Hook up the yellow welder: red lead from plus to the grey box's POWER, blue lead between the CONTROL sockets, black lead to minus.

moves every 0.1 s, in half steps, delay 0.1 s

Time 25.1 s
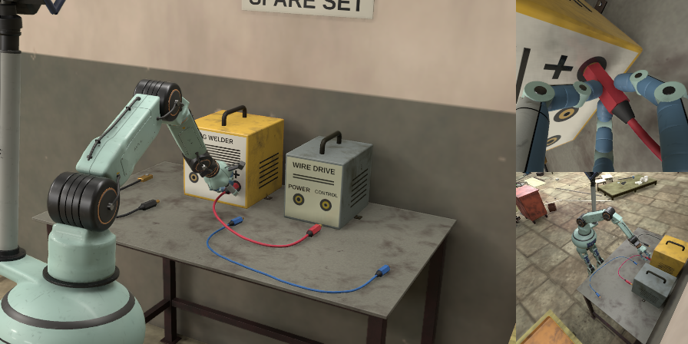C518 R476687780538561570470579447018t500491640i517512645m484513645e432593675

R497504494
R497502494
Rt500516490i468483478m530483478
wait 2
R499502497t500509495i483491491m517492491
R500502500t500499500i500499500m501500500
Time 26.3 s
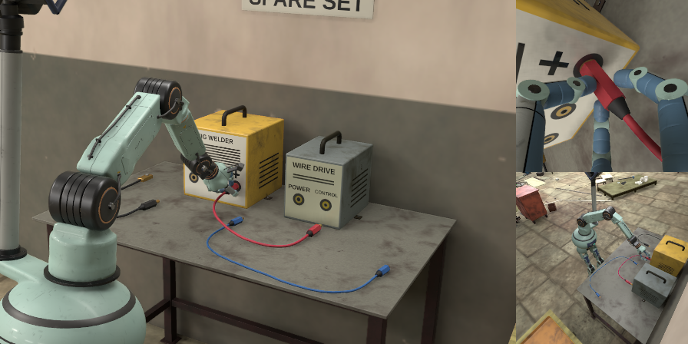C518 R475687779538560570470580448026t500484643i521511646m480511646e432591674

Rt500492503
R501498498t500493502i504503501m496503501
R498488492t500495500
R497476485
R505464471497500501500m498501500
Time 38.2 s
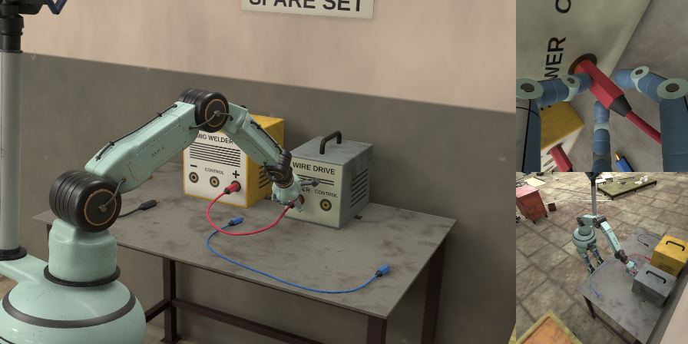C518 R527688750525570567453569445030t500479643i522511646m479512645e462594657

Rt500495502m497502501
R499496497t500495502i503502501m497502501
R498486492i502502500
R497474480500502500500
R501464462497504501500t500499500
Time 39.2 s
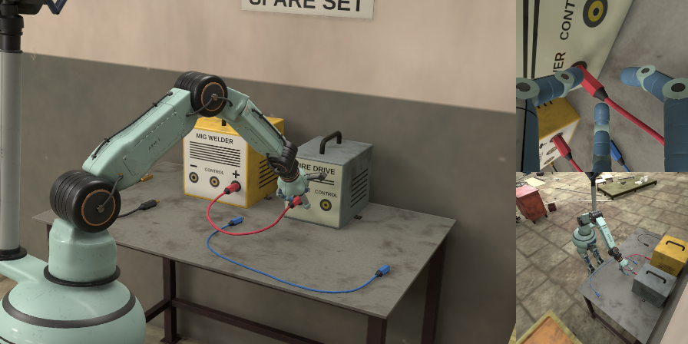C518 R534678730528572564452568444043t500470647i526515646m474515647e463581645

R556502414495504497500
R555506416495506497500
R556510414495508497500
R555512416498506496500
R557512415498506496500
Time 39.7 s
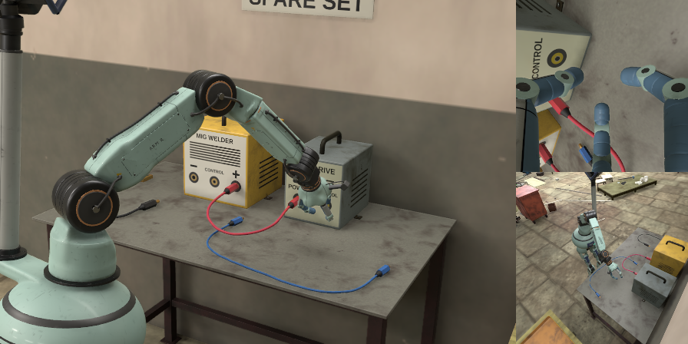C518 R548679709532574559452567444044t500470647i526515646m474515647e468580638

R558512418498506496500
R558514418498506496500
R556518417498506496500
R558520418496504495500
R558520418497504494500
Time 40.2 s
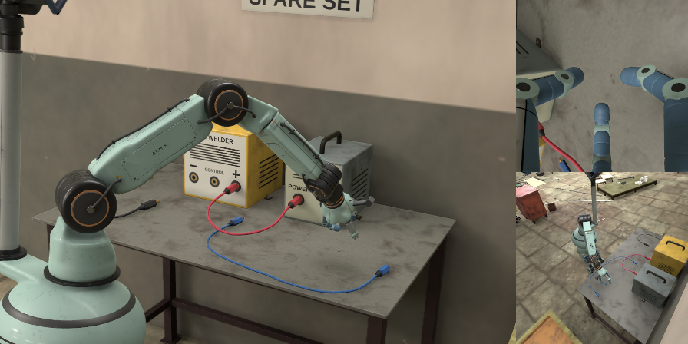C518 R564683686538574556451567445044t500470647i526515646m474515647e476583628

R556526422497502494500
R554530425497500494500
R547538434499500495500
R534540453499500495500
R519536474499500497500
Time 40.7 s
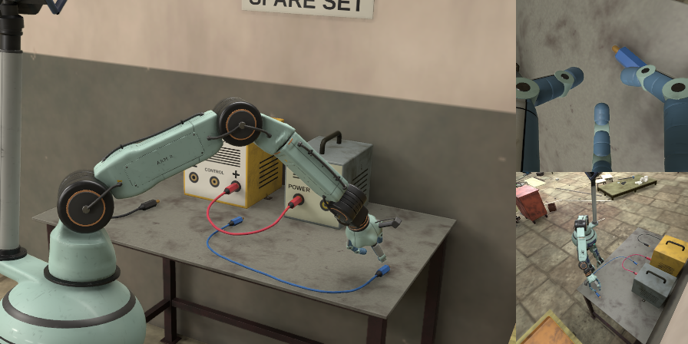C518 R579691665542573554454568443044t500470647i526515646m474515647e484593618

R506528490
R502516497499502502500
hold
R500498500500500500500
hold
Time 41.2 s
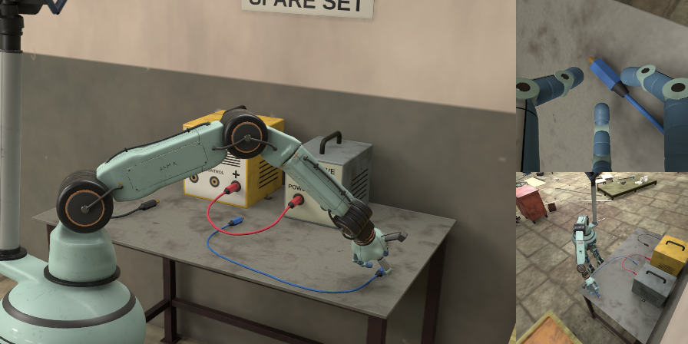C518 R582697661543573553454568443044t500470647i526515646m474515647e487598617

R500500500
hold
hold
R501500503
hold
hold
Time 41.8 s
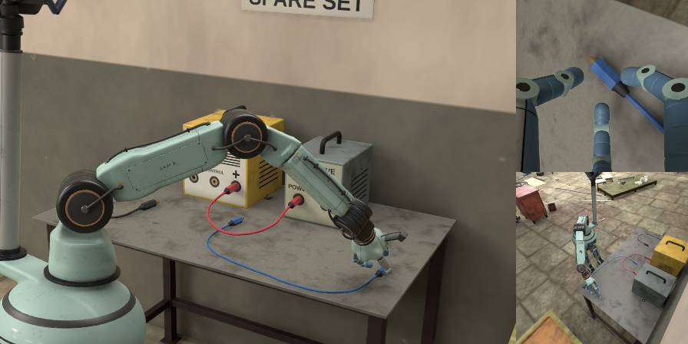C518 R582697662543573553454568443044t500470647i526515646m474515647e487598617

hold
R498510499
R498520496
R498524496
R497526498t500505500i496498500m504498500
R498524499
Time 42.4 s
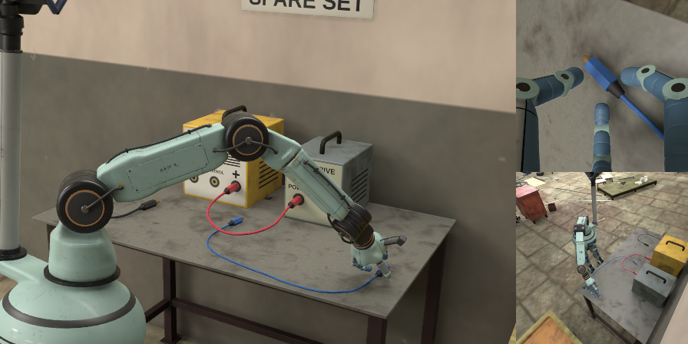C518 R581700661542573553454568443044t500470647i526515646m474515647e488600617

R500520500t500505500i496498500m505498500
R500514500t500505500i496498500m504498500
R500514500t500505500i496500501m504499500
R502514501t500505500i497501501m504500501
R499514502t500505500i497501501m504501501
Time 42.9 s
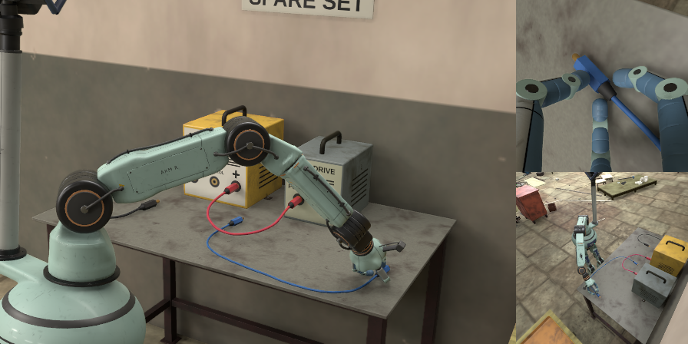C518 R581704661543573553454568443027t500478647i520508645m480508646e489603617

R499514502t500501500i497502501m504501501
R499514502i497502502m504501501
Rt500500499i497502501m504501501
R499514502i496502501m504501501
Ri496502501m500504501
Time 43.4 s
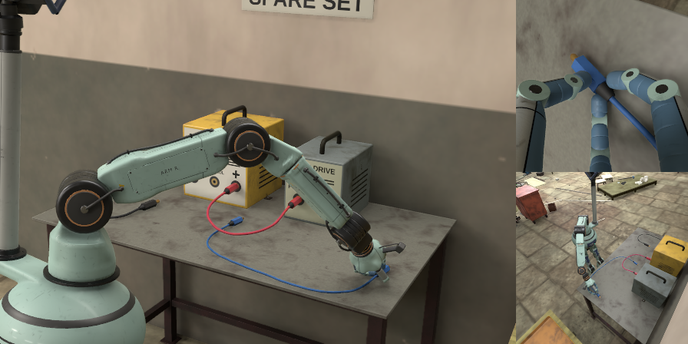C518 R581704661543573554454569443018t500478647i514504645m486504646e489603617

Ri500504501m501503501
R501512503t500505498i496502499m505501498
Rt500507497i495501498m508500497
hold
Rt500506498m507500498
hold
R499502502
R498492503500500500500
R496472507501500498500t500506498i494499498m507498497
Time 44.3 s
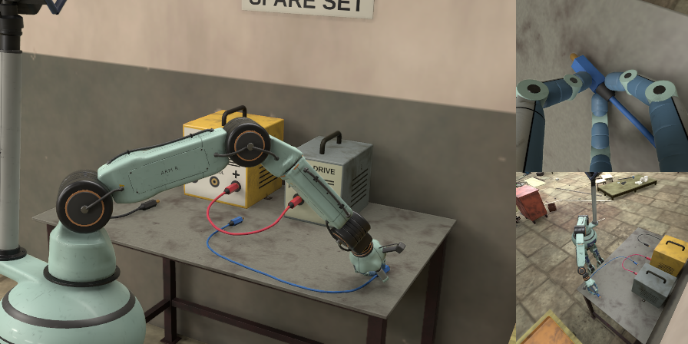C518 R581704661543573554454569443016t500480646i514505645m487505646e489603617

R492454514i492497496m508496495
R479446529501498498500t500504499i491496495m510495495
R465450549i489495494m511494494
R454458568500496500500t500505498i488495494
R446468582500494500500t500506497m512494493
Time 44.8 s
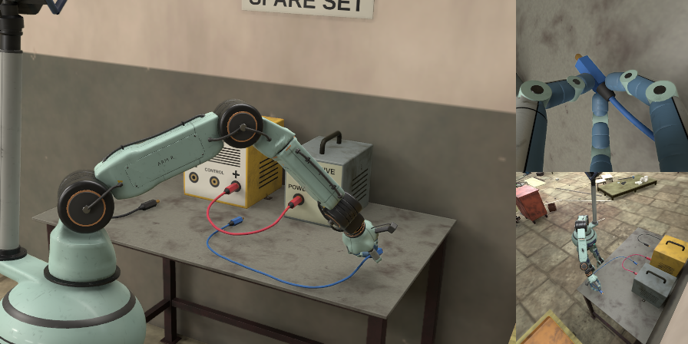C518 R575692670544571555456570444014t500483646i514505645m488505645e484593620

R442480586502494501500i487495493m513494493
R441488588501494503500
R442492586501492503500
R442494589502490501500
R444496590502490501500
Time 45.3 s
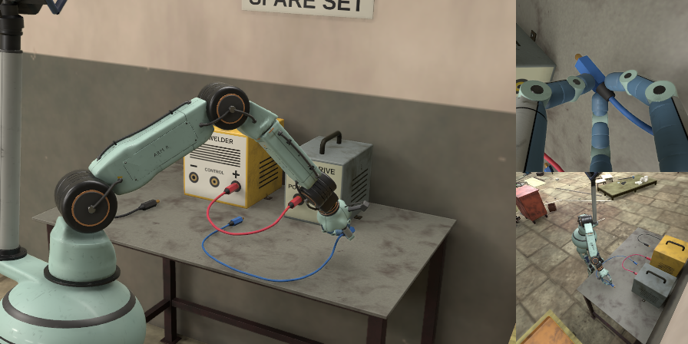C518 R559688694539572558459570441013t500483645i513504645m488504645e475586631

R443498592502492501500i486496493
R447498594503492499500
R452498592504492498500m514495493
R465500586504494498500
R478500575505496496500
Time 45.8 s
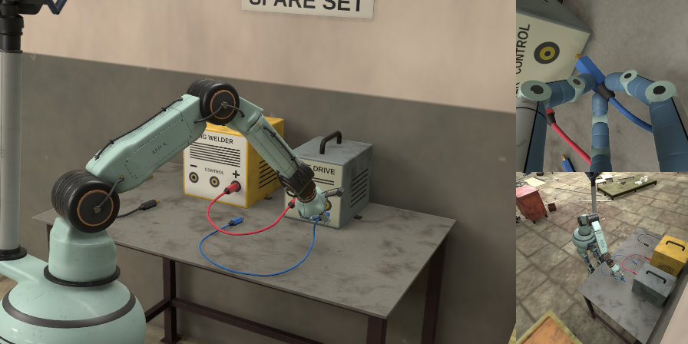C518 R544687719535570562464571440013t500483645i513505645m488504645e469586643

R493500556505498496500t500505498m514494492
R503502539505498496500
R505500519
R503498506
Rm514495492
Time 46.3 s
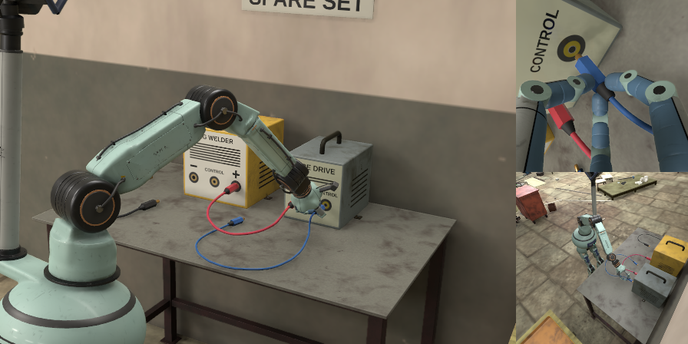C518 R543687730536567565467574442013t500483645i513505645m488504645e467591648

hold
hold
R501502503503500499500
R502504508
R504506509503500499500
R506502510i485496492
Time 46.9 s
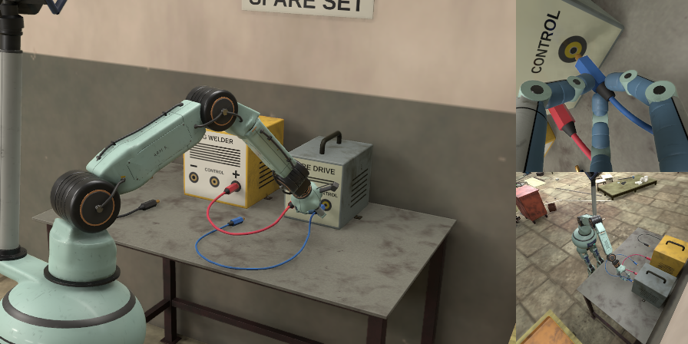C518 R544687731536566566468575443013t500483645i513505645m488504645e468592649

R507500508501500498500
R506500510
R506500510
R506500510
R503500506
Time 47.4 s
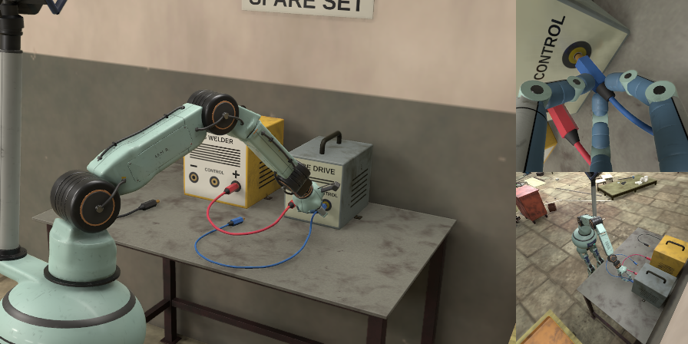C518 R545688734537565567468576443013t500483645i513505645m488505645e468594650

R502500504t500504498
hold
hold
R503500506t500505498i484495491m516494491
R506500513t500506498i483494491m517494490
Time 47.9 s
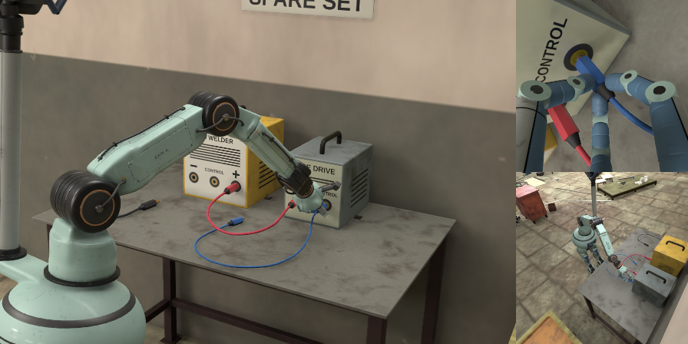C518 R546688735537565567468576443013t500483645i513505645m488505645e468595650

R508502514
R509502517i484495491
R509502517
R510502519i484494491
R514504524t500503499i484492491
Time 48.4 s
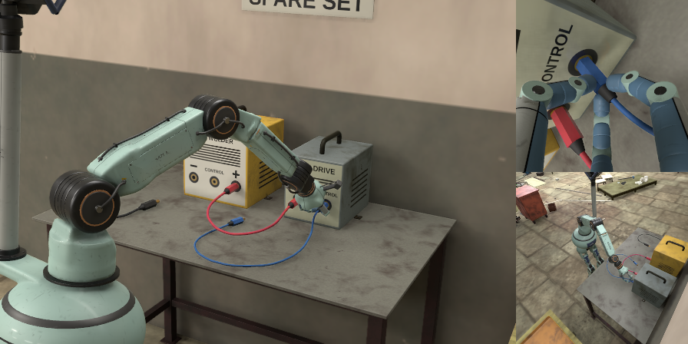C518 R547687737536565567468576443013t500485645i513507645m488507645e469597651

R515504527t500506497i486491493m515490492
hold
hold
hold
R503508506
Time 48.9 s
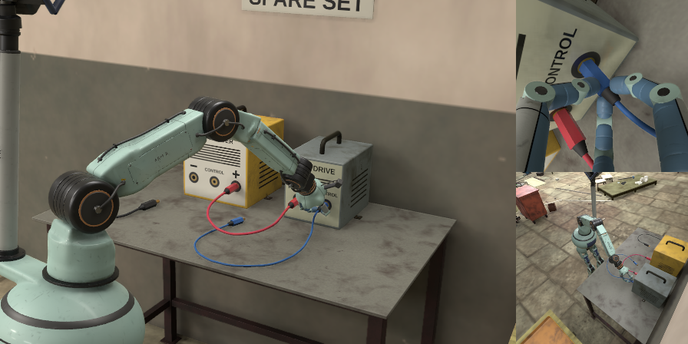C518 R547687738536566566468575443013t500489643i513511644m488511645e469598652

R495508493
R493506492
R495504493t500506497i486494493m515493493
R497502494t500508496
Rm514496492
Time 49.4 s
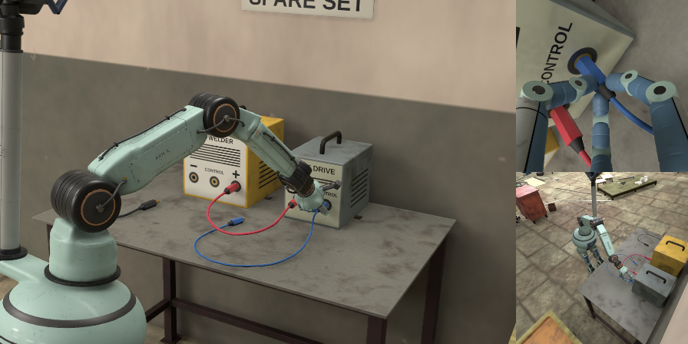C518 R546688736537565567468576443012t500485644i513505645m488505646e469596651

hold
hold
R498500499t500504498i493498497m507498497
R500500500t500499500i499500500m500500501
R500500500t500498500i502501500m498501500
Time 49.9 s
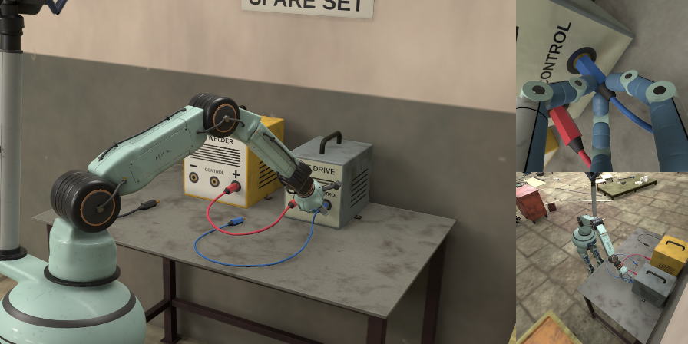C518 R546688736537565567468576443013t500485644i514506645m488506646e469596651

Rt500496500i504502500m497502500
Rt500490501i508505500m490506500
Rt500490502i508506501m489507500
Rt500494502i506505501m492505500
Rt500498501m497503500
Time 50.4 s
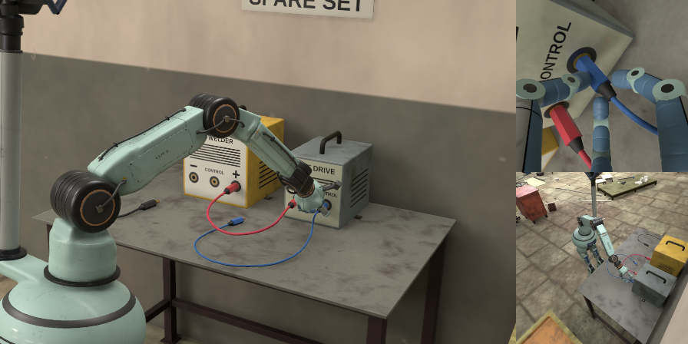C518 R546688736537565567468576443030t500476645i520510646m480510646e469596651

Rt500496500i504504500m497503500
R498490496t500496500
R493476489
R485458482499502502500
R473444478
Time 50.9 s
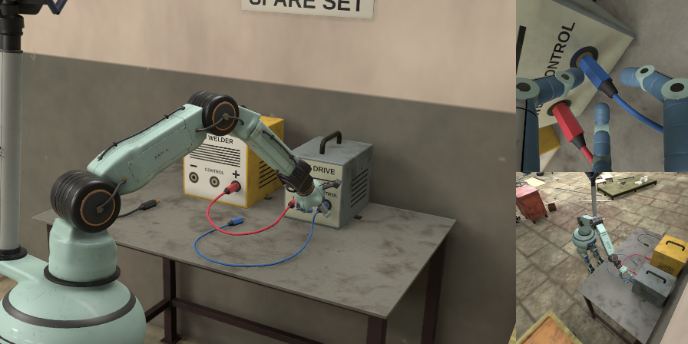C518 R546685735537565567468576443043t500471646i526515646m475515646e468594650

R450442478495508504500
R428446484492514507500
R411466498491516508500
R402490511489518507500
R398508518489516507500
